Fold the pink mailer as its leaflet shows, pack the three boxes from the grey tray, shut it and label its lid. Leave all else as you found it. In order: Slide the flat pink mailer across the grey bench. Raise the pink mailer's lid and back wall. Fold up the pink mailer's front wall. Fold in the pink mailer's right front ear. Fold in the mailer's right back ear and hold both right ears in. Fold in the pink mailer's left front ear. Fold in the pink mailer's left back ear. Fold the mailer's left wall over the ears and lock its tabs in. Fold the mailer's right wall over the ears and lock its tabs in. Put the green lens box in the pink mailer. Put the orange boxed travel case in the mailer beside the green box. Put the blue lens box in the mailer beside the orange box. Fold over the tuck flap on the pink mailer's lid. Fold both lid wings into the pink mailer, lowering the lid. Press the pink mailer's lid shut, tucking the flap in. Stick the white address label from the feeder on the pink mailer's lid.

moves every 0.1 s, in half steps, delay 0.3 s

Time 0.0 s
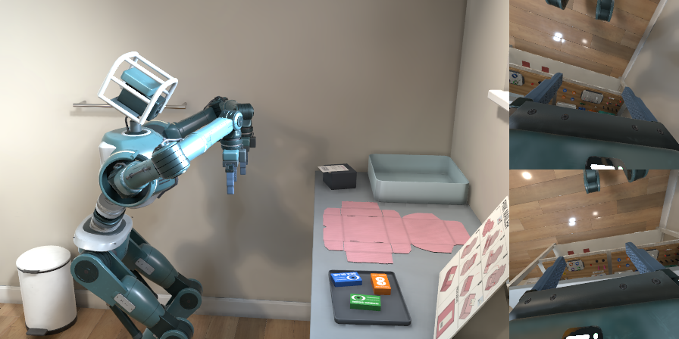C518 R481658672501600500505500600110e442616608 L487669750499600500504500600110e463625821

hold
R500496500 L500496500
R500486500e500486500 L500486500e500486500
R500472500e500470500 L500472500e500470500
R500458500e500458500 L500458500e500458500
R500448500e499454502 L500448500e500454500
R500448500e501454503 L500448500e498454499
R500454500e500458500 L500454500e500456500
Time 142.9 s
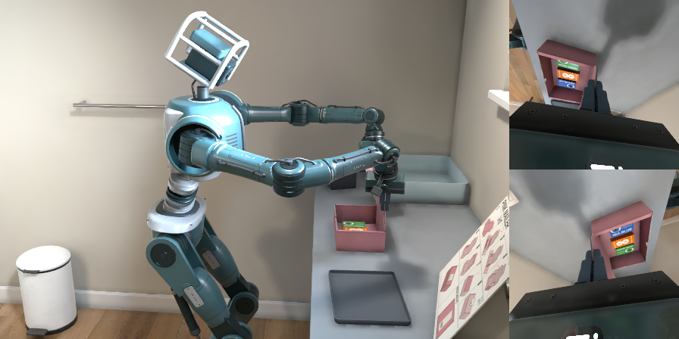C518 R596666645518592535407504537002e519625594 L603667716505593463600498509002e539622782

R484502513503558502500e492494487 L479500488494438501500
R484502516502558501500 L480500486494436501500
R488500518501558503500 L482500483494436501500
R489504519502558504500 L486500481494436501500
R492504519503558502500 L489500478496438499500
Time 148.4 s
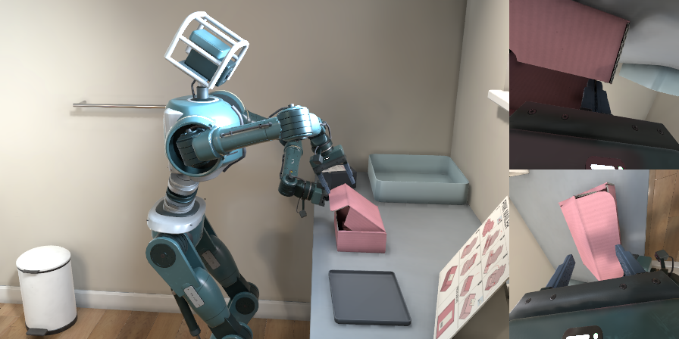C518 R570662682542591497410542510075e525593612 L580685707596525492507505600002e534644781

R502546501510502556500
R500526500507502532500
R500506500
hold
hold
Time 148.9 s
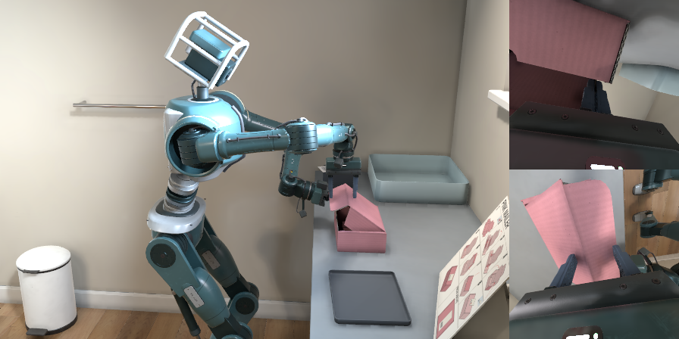C518 R572671683501600501400501509066e531604620 L580685707596525492507505600002e534644782

L501500498500500500514
hold
L500500500
hold
L497500501499500502504
L490498500
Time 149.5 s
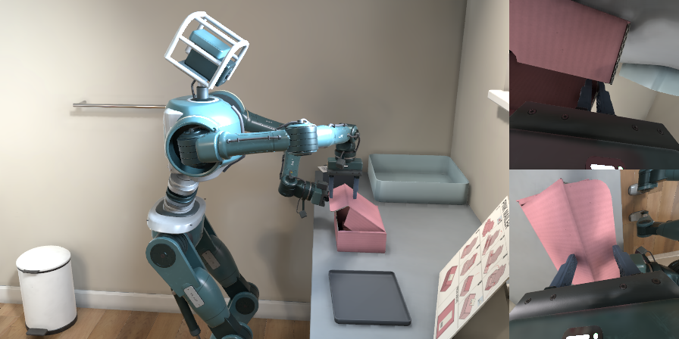C518 R572672683500600501400500509066e531605621 L580685707596525492507505600015e534644781

L474492502
L451486505e497502501
L447486510508502498494
L469494517519510496500
L495502528538520494487
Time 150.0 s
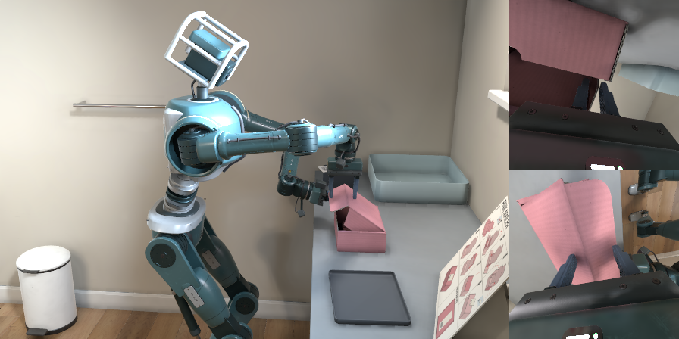C518 R572672683500600501400500509066e531605621 L577685707596526492507505600020e534644782

L506506538557532491500e496446545
L507506539568538489495e488444557
L506504533570540487500e475460558
L505504518567538488500e472476551
L507500505562536487500e476484539
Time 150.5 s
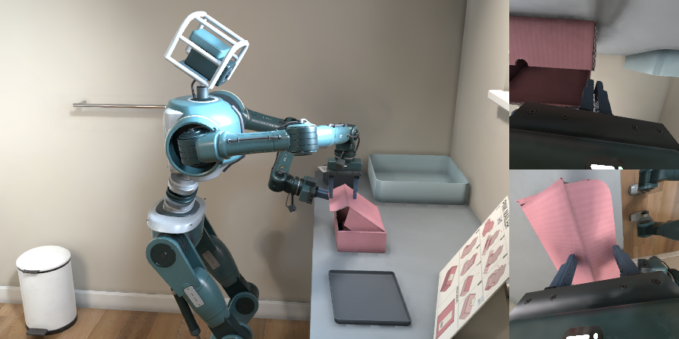C518 R572672683500600501400500509066e531605621 L571683713596525485520480596004e533638788

L512498496561534489500e482482529
L517498492560534490500e490476518
L521498490560534490500e497470512
L524500490560532490500e502472504
L527502485560532490500e509474494
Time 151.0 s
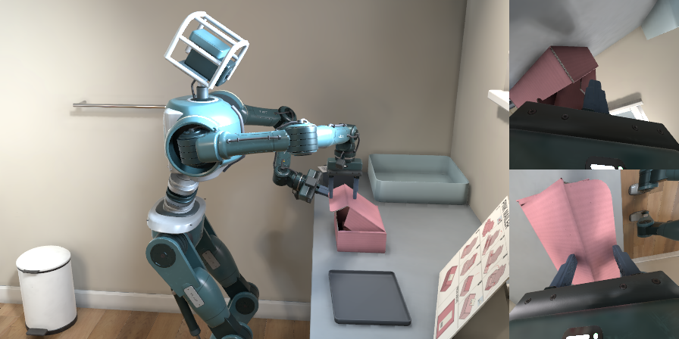C518 R572672683500600501400500509066e531605621 L573684717591528468542429557000e527631800

L533508474561534489500e521472480
L532514471553530490500e527478468
L523520477533520494500e521492473
L511524488517510497500e509508487
L503528495e501524496
